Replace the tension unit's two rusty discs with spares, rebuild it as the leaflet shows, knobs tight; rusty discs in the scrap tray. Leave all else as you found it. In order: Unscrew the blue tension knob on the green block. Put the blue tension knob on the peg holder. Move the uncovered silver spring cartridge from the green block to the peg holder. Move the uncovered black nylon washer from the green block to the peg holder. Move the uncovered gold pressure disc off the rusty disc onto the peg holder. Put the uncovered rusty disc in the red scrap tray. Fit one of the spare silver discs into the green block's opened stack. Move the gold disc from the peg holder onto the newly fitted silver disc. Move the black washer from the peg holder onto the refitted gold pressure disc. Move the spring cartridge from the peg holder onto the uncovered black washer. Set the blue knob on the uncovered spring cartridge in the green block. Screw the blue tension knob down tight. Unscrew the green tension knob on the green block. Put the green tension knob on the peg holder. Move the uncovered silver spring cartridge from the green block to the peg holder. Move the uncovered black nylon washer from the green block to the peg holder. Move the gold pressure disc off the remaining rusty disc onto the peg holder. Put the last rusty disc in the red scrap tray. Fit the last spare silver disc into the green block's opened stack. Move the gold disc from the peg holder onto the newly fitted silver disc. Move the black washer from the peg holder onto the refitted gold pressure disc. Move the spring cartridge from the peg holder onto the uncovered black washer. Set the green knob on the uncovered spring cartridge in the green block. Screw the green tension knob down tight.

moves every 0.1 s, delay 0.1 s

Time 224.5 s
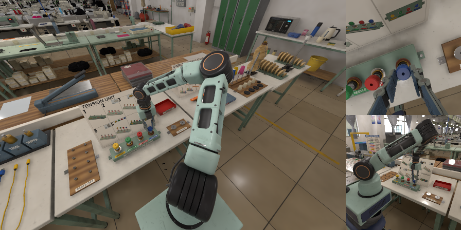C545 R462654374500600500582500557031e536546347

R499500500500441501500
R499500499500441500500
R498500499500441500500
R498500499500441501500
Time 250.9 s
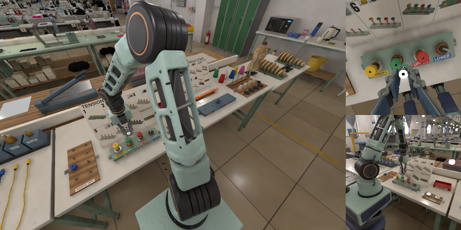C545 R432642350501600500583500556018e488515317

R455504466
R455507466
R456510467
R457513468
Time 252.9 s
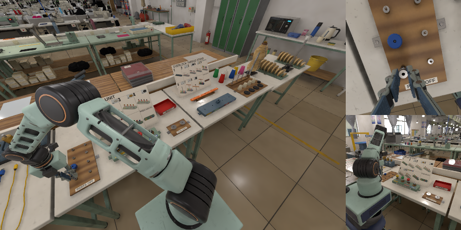C545 R370667303501600500583499556018e441545305

R500508500
R500505500
hold
hold
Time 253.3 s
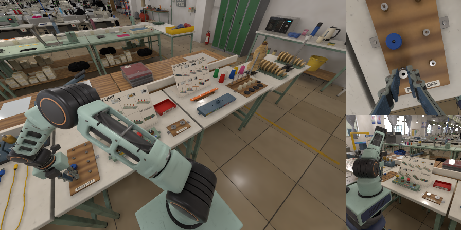C545 R370670303500600500583500556018e441547305

R500501500500500500510
hold
hold
hold
R500494500
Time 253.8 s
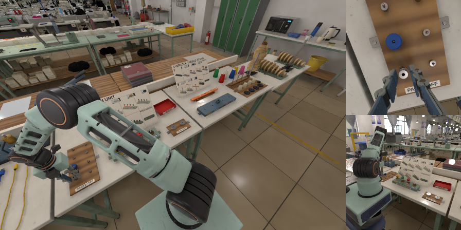C545 R370670303500600500583500556028e441547305

R501483500
R507475505
R518473514
R530474524e528473515
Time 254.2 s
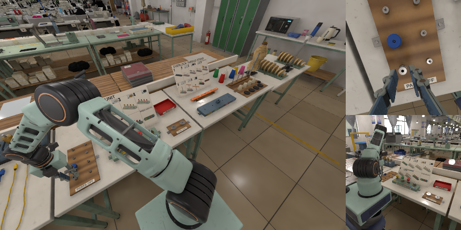C545 R373662304500600500583500556028e446539306

R538478529
R541482532499500500505
R542485533
R543486534500500499500
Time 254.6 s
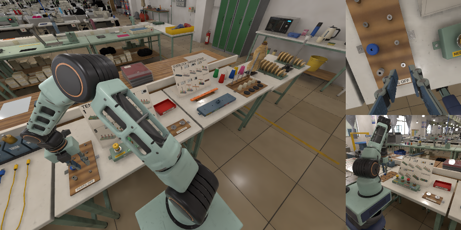C545 R389653317499600500583501556030e461528313

R544487533
R543489532
R543491533
R544492534
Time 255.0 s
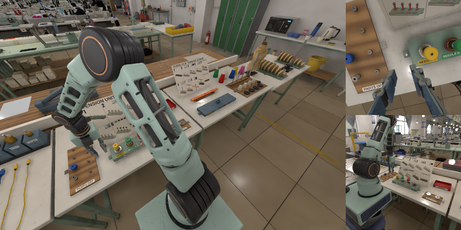C545 R408648332499600500583501556033e476520315

R544493534e530491507
R544494534e529493507
R544496534e527494506
R545497534e525496506
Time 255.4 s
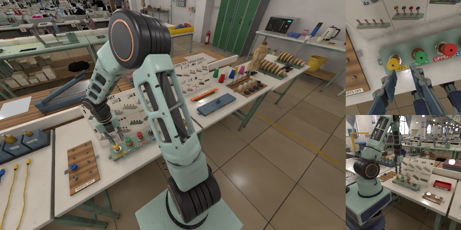C545 R428644347499600500583501556033e489516318

R544498535e524497506
R544501534e522500507
R544505533e520502509
R542511531501500499500e517505513
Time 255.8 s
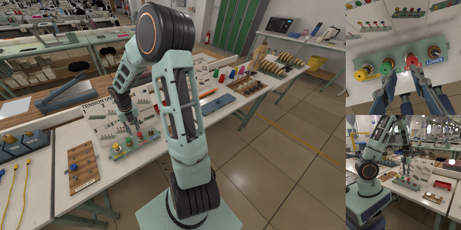C545 R447644362499600499583501556033e500515321

R537519529e514510517
R527528521
R516535512
R507533506
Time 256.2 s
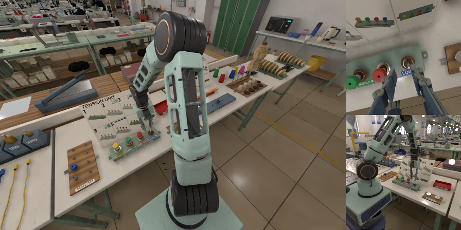C545 R461654373500600500583501556033e503521330

R502525502
R500513500
R499505499
hold
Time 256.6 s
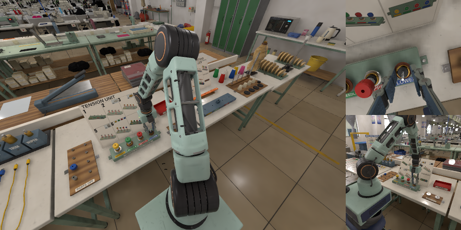C545 R462663374500600500583500556033e501525334

R500500500
hold
R500499500500500500488
hold
R500500500
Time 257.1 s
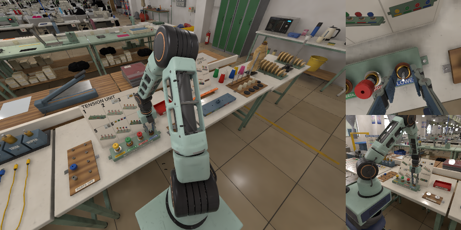C545 R462663374500600500583500556033e501525333

hold
R500494500
R500484500
R500474500
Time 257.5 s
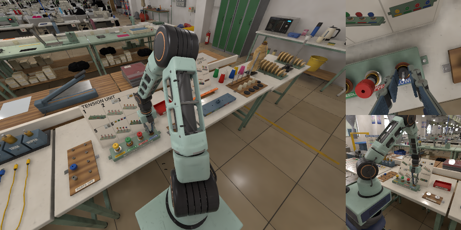C545 R462661374500600500583500556024e502523332

R500468500
R495470497
R484476491
R472482486
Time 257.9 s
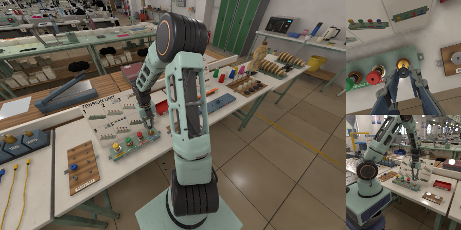C545 R461649373500600500583500556024e503517324

R462488480
R456492477
R452495475e479503498
R450497474
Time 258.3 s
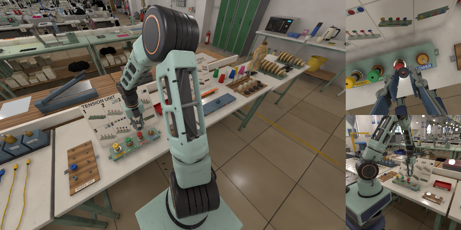C545 R444643364500600500583500556024e495517322

R451499474
R450501473
R450503473
R450506474499500501500
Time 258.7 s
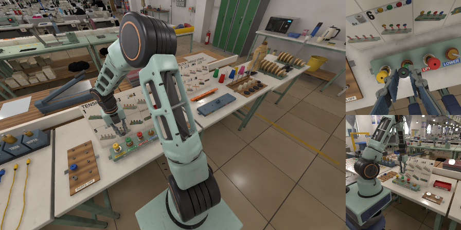C545 R422643352501600500583499556024e482520320

R451510475
R453515475
R453520475
R456524477
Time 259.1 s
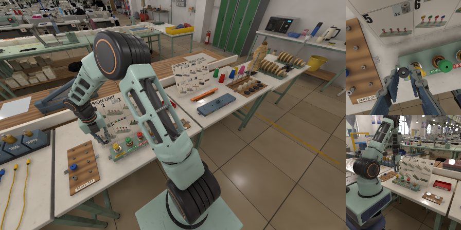C545 R403648342501600500583500556024e471526320

R457528478e465529499
R460530479e467530498
R464529481e470530495
R472524485e477524494
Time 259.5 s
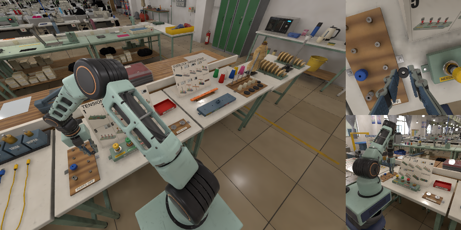C545 R384660332501600499583499556024e455539319

R481516491e485516496
R490508496e493508498
hold
hold
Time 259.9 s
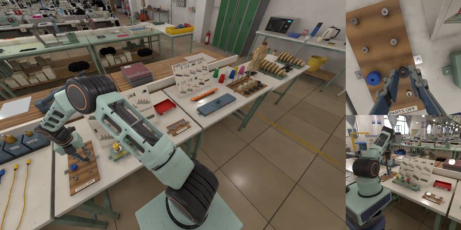C545 R375667327501600500583500556024e447547317

R500499500
R500500500
R500501500
R499502500
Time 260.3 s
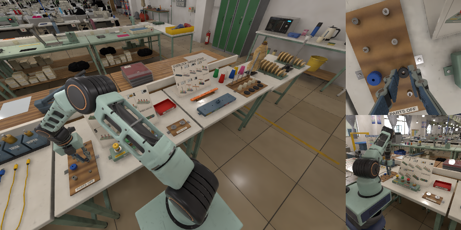C545 R375667327500600500583500556024e447547317

R499504500
R499507499
R500509500
R500509500
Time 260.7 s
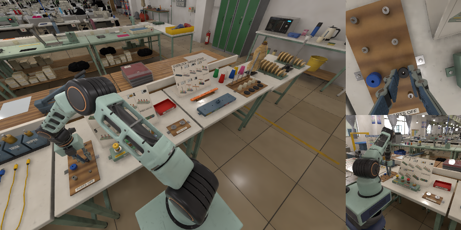C545 R375670327500600500583500556024e446549317

R500506500
hold
hold
R500501500500500500510
hold
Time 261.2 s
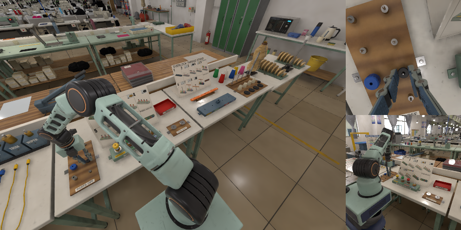C545 R375671327500600500583500556024e446550317

hold
hold
R501494501
R503484502
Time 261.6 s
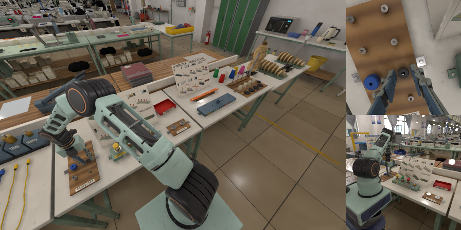C545 R375671327500600500583500556034e446549317

R511475505
R522470511
R531468517
R538469521
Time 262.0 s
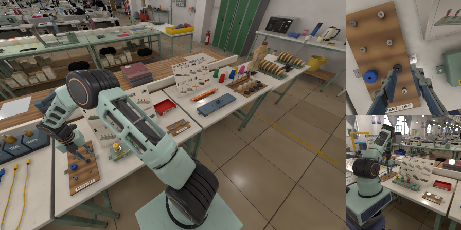C545 R382660331500600500583500556034e455538318

R542471522500500499507
R544474523e537474506
R546479525
R548484526
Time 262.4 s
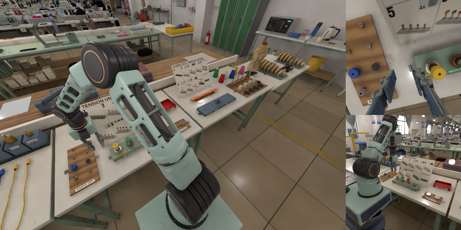C545 R400648341499600501583500556041e472525320

R548489525
R549492526
R549495526
R549497526
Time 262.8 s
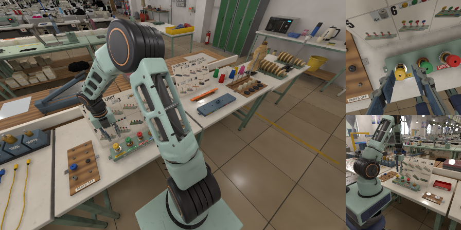C545 R422643352499600500583500556041e486519320

R550499526
R550502527e527496505
R549506526e525499508
R547510525e522502508
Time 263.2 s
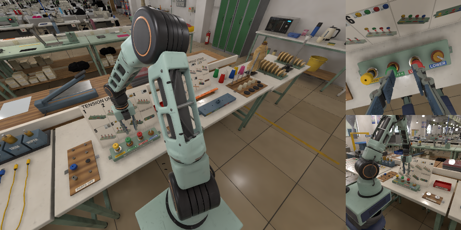C545 R441643362499600500583501556041e495516322

R541516522e516505511
R533524517e510509515
R523531512e504513518
R513535508e498517519
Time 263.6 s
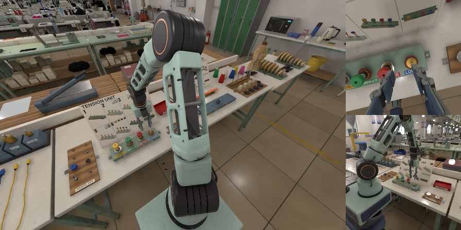C545 R459650372499600499583501556041e503519327

R506532504e494516517
R502523501e493512511
R501513500e495506506
R500505500e498502502
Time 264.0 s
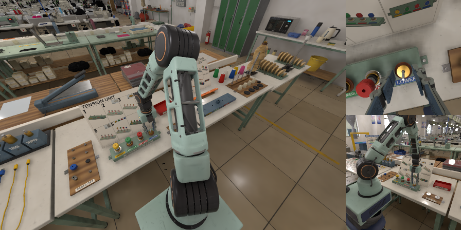C545 R463664374500600499583501556041e501526334

Re499500500
hold
hold
R500500500500500500487
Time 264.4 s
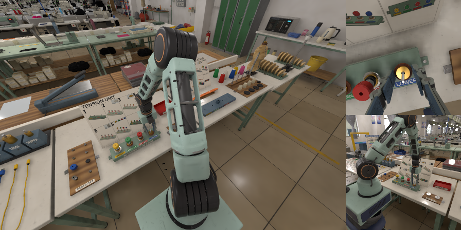C545 R462665374500600500583500556041e501526334

hold
hold
hold
R500495500
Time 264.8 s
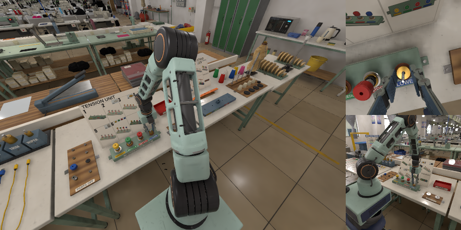C545 R462665374500600500583500556031e501526334

R500484500
R500472500
R500464500
R495464496
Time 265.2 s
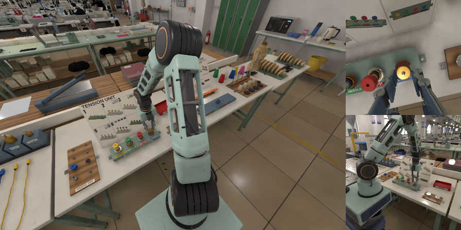C545 R463654374500600500583500556031e504520328

R487471490
R477480482
R467487474
R459492469e483496490
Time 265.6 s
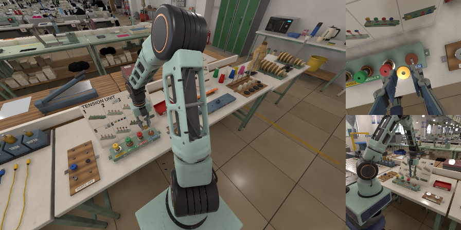C545 R453644366500600500583500556031e501515321

R456496466e481499492
R457498466e479501493
R455499465e477502494
R456501466
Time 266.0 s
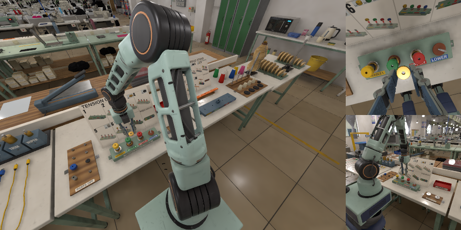C545 R434642351500600500583499556031e491515318

R456504466
R456506466
R456509465
R457513466
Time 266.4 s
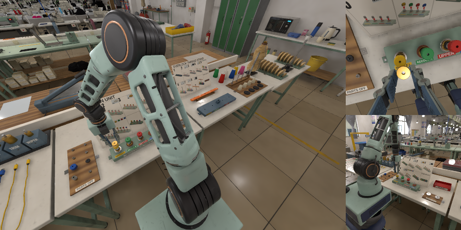C545 R415645336501600500583499556031e478519315

R458518468
R461524470
R462529470e466524499
R464530472
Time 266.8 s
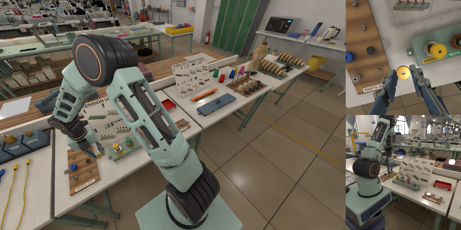C545 R397655322501600500583499556031e463528314

R467530474
R473525479
R483517487
R492508494
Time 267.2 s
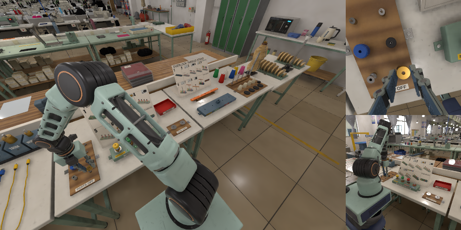C545 R386665314501600500583499556031e452536312

R497503498
hold
hold
hold
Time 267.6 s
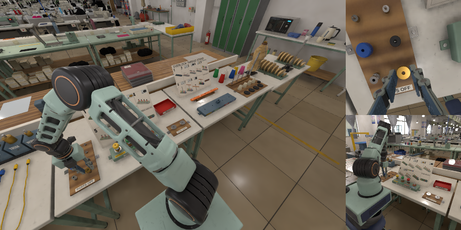C545 R385667312501600500583499556031e450538311

R500504500
R499509500
R499511500
R500509500
